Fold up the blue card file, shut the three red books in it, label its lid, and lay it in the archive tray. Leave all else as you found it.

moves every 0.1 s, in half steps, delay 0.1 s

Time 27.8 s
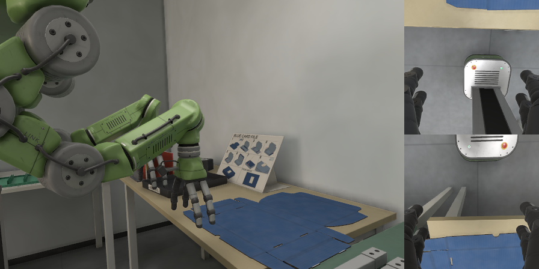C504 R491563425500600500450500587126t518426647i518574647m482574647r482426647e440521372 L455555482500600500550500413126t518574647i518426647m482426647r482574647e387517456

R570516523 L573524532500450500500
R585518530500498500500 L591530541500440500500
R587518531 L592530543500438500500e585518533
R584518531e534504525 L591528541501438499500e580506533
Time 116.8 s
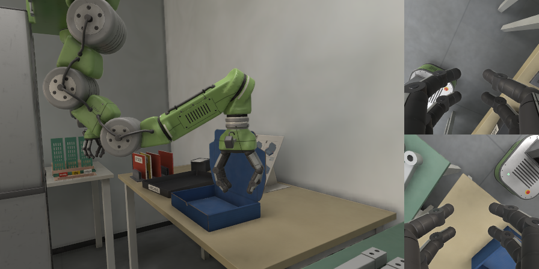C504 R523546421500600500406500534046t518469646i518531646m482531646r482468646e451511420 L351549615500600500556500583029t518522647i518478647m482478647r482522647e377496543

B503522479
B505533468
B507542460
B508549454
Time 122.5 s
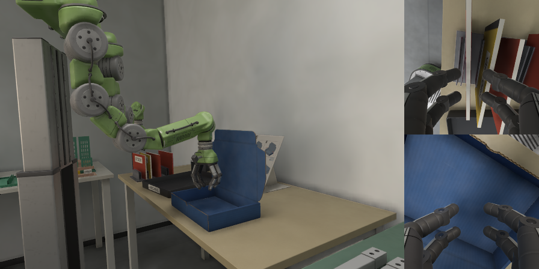C504 R500571523500600500420500561033t518476647i518524646m482525647r482475647e437517478 L399549673500600500581500559029t518522647i518478647m482478647r482522647e398496596

R453506583500558500500
R456506577500554500500
R471504547503534500500
R489500514503512500500
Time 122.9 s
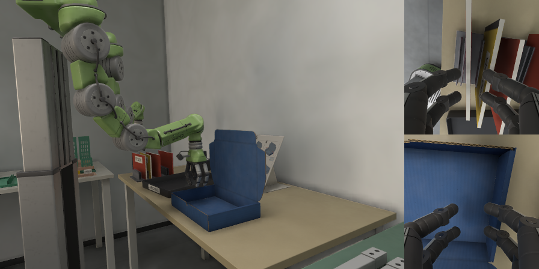C504 R490573540500600499450501587034t518475647i518525646m482525647r482475647e437516485 L399549673500600500581500559029t518522647i518478647m482478647r482522647e398496596

hold
hold
hold
hold
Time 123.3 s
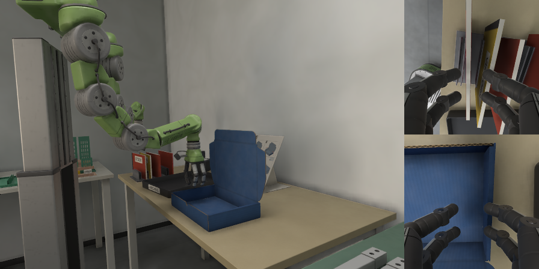C504 R490573541500600500452500588034t518475647i518525646m482525647r482475647e437516484 L399549673500600500581500559029t518522647i518478647m482478647r482522647e398496596

R499502501503500503500t500505500i500495500m500495500r500505500
R497504506506500503500
R497506506506500503500t500505500m500494500r500505500
R497506506506500503500t500505500i500495500m500494500r500505500
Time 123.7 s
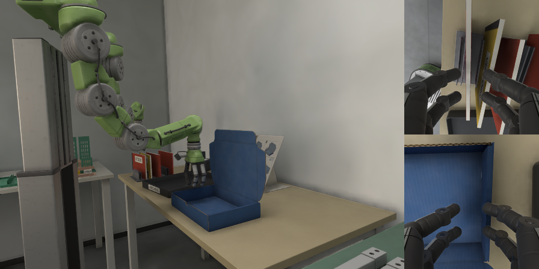C504 R490574542499600502452497588026t518479647i518521646m482521647r482479647e437517484 L399549673500600500581500559029t518522647i518478647m482478647r482522647e398496596

R497504506506502503500t500505500i500495500m500495500r500505500
R496504507506502503500t500505500m500494500r500505500
R496504507506500503500t500505500i500495500m500494500r500505500
R497506506506500503500t500505500i500495500m500494500r500505500
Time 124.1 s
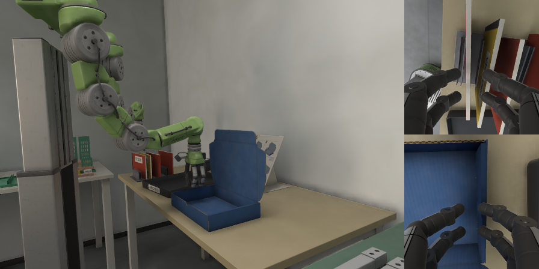C504 R489575544496600506453493588015t518485647i518516646m482515647r482484647e438517484 L399549673500600500581500559029t518522647i518478647m482478647r482522647e398496596

R497506506506500503500t500505500i500495500m500494500r500505500
R497504506506500503500t500505500i500495500m500494500r500505500
R496504507506500503500t500505500i500495500m500494500r500505500
R496506504506500503500t500505500i500495500m500495500r500505500
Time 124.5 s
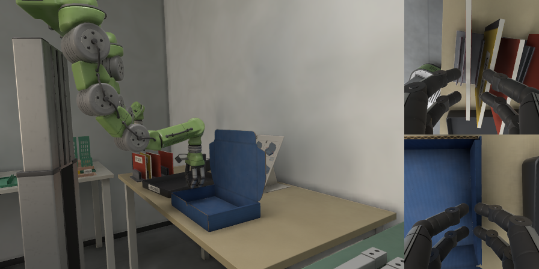C504 R489576546494599510453488588004t518491647i518511647m482508647r482490647e438517484 L399549673500600500581500559029t518522647i518478647m482478647r482522647e398496596

R497508503t500504500i500495500r500505500
R497508500t500503499i500496499m500495498r500505498
R499508499t500513494i500482491m500480490r500519491
R499510496t500517491i500477487m500476486r500524487
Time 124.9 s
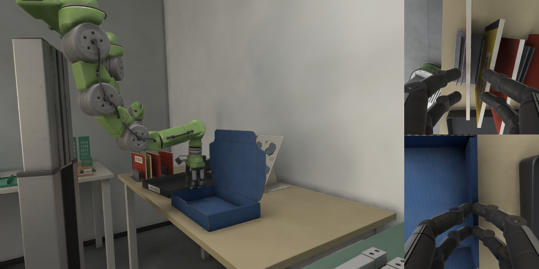C504 R488578547493599512453486587000t518494647i518507647m482506647r482493647e438517484 L399549673500600500581500559029t518522647i518478647m482478647r482522647e398496596

R499514496t500509496i500487494m500486494r500514494
R500520494500500500500t500502499i500495498m500495498r500505498
R500524494i500496499r500504498
R500528494t500502498i500496498m500496498
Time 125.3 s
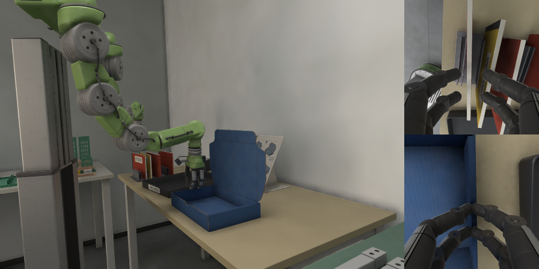C504 R488579547494599514453485587000t518495647i518506646m482504646r482493647e438517484 L398549673500600500581500559029t518522647i518478647m482478647r482522647e398496596

R500532494i500497499m500497499
R501534493r500506497
R500534492r500506497
R501534490t500514493i500484493m500484492r500521488
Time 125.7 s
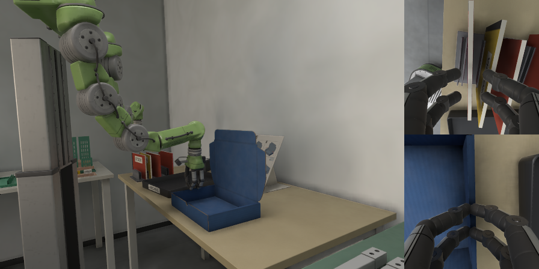C504 R488579547493599514453485587000t518494646i518505644m482503644r482491647e439517484 L398549673500600500581500559029t518522647i518478647m482478647r482522647e398496596

Rt500524485i500470481m500470480r500536476
R501534490t500526485i500468480m500467479r500537475
Rt500522488i500472485m500473484r500533480
Rt500518491i500478490m500477489r500527485
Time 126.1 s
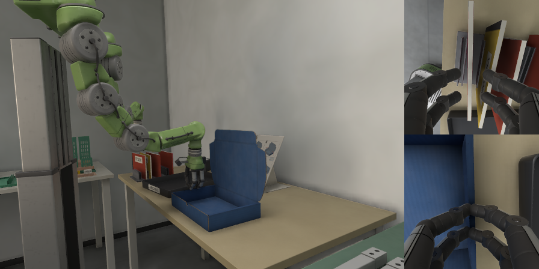C504 R488579548493599514453485587000t518495646i518504642m482501642r482493646e439517485 L398549673500600500581500559029t518522647i518478647m482478647r482522647e398496596

R500530489t500514493i500483494m500483493r500522489
R500522489t500510496i500489497m500488497r500516493
R500514489t500509497i500491498m500491498r500514494
R500506492t500507498i500494500m500493499r500511496
R498496493i500493498
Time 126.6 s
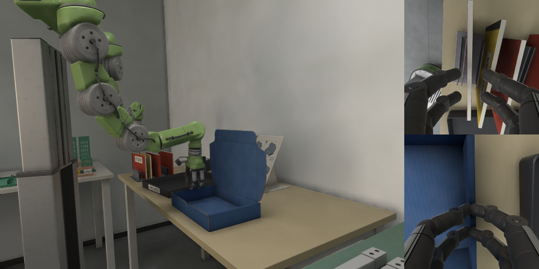C504 R489579547493599513453485587000t518494647i518505644m482503644r482492647e438517484 L398549673500600500581500559029t518522647i518478647m482478647r482522647e398496596

R498484493t500508496i500491497m500491497r500513494
R498472493499500499500t500509496i500489496m500490496r500515493
R504468476486500492500t500510495i500488495m500489495r500517492
R507472462476500488500i500487494m500488494r500518491
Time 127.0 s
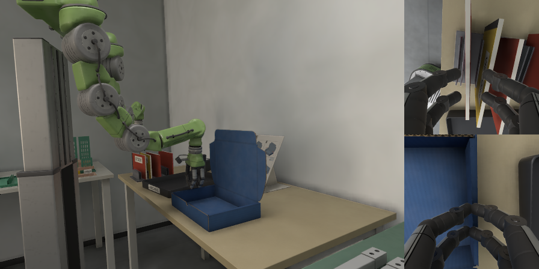C504 R489575546494599511453488587000t518495647i518506646m482502645r482491648e438517484 L399549673500600500581500559029t518522647i518478647m482478647r482522647e398496596

R505482472481500490500t500511494i500485493m500487493r500519490
Rt500512494i500484493m500485493r500520490
Rt500506497i500494498m500495498r500511495
Rt500503498i500497499m500498499r500507497
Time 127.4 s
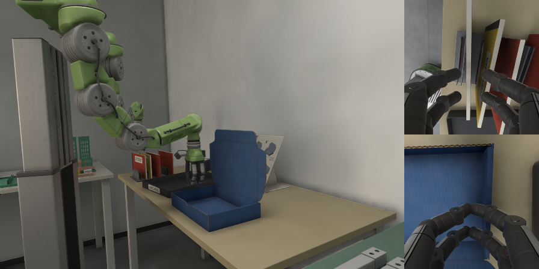C504 R490572541500600501453499588000t518495647i518505646m482502645r482491648e437516485 L398549673500600500581500559029t518522647i518478647m482478647r482522647e398496596

R501498490i500498499m500499499
R519498457t500497499i500503500m500504500r500501498
R539496423t500487500i500513501m500515501r500490499
R548494407t500481500i500519501m500521501r500482500
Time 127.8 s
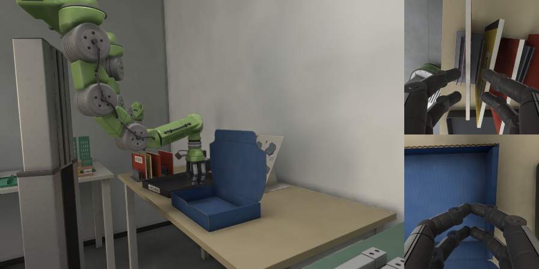C504 R493572535500600500453499588000t518492646i518507646m482506646r482492647e437517481 L399549673500600500581500559029t518522647i518478647m482478647r482522647e398496596

R550496403i500518501m500519501r500483500
R548496405i500511500
R550494406m500505500
R550494406i500501500r500499500
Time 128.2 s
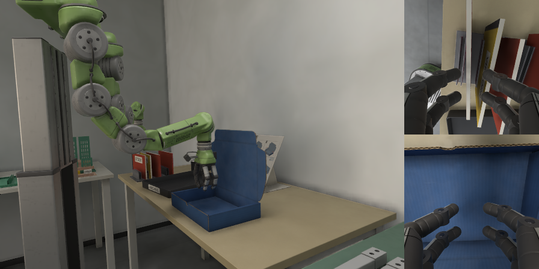C504 R504571515499600501453499588035t518474647i518525647m482525647r482475647e439517474 L399549673500600500581500559029t518522647i518478647m482478647r482522647e398496596

R548496407
R547496406t500501500i500499500m500499500r500501500
R546494410
R528496443
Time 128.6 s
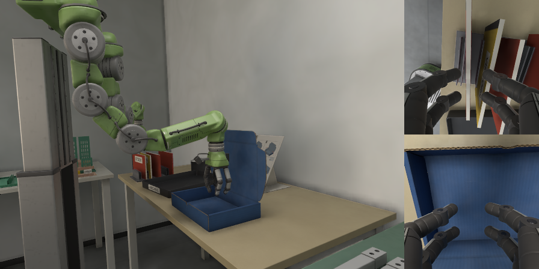C504 R515570495499600501453499588035t518475647i518526647m482526647r482475647e443516469 L399549673500600500581500559029t518522647i518478647m482478647r482522647e398496597

hold
R499500499496500499500
hold
hold
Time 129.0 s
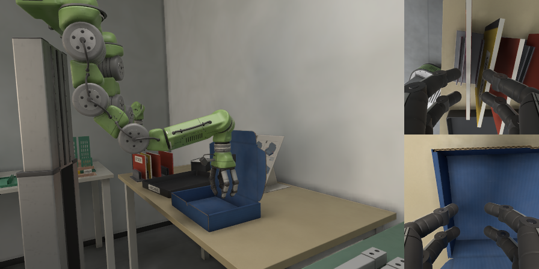C504 R517570490500600499453501588034t518475647i518525647m482525647r482475647e444516469 L399549673500600500581500559029t518522647i518478647m482478647r482522647e398496597

R501488467501494499500t500497500i500502500m500503500r500497500 L487512499503500497500t500497500i500503500m500503500r500496500
R503478436501488499500t500494500i500506500m500506500r500494500 L477528500506502491500t500495500i500506500m500506500r500494500
R503474422500486500500 L480538497508502489500t500495500r500494500
R502474424500486500500 L490540496508500489500t500495500i500506500m500506500r500494500
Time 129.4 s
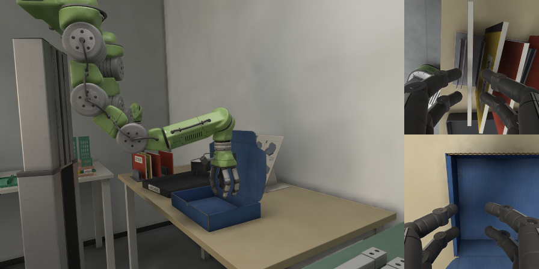C504 R518567482500600500448500585041t518471647i518528647m482528647r482472647e443515465 L396553674504600502581496558022t518519647i518481647m482481647r482519647e396499595

R502474424500486500500 L497536497508500491500t500495500i500506500m500506500r500494500
R503474425500486500500 L499526499506500494500t500495500i500506500m500506500r500494500
R505476426500486500500 L499512499t500495500i500506500m500506500r500494500
R505476426500486500500 L499502499501500499500t500495500i500506500m500506500r500494500
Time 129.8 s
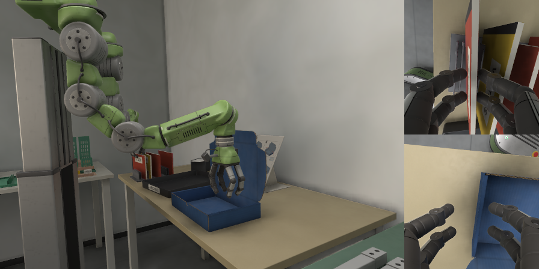C504 R519561465501600501439500579046t518469647i518531647m482531647r482469647e443513460 L396560673510599506581489558009t518513647i518488647m482488647r482512647e395503593

R503474425500486500500 Lt500495500i500506499m500506499r500498499
R502476429499488501500 L497498497t500495498i500509496m500509496r500490496
R499486455 Lt500484491i500525486m500525486r500474485
R498494484499498499500 L499492499t500474483i500538474m500537474r500460473
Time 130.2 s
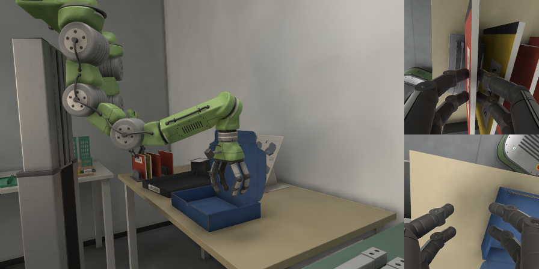C504 R520556450500600501432500573046t518469647i518531647m482531647r482469647e445511457 L396560673510599507581488558004t518510647i518490647m482491647r482511647e395503593

L499464499t500471481i500540470m500540470r500458469
L499434499499500504500m500540470
L500418497496500507500t500473483
L506420489492500509500r500460471
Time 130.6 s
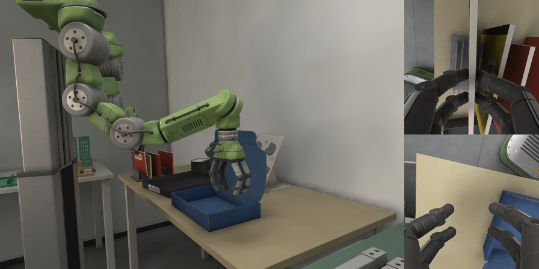C504 R520556450501600500431500573046t518469647i518531647m482531647r482469647e445511457 L396551674508600506581490558001t518508645i518491646m482491646r482509646e395498594

L524446459492496509500
L544476426494492506500
L555492409496490504500
L560494407496488504500
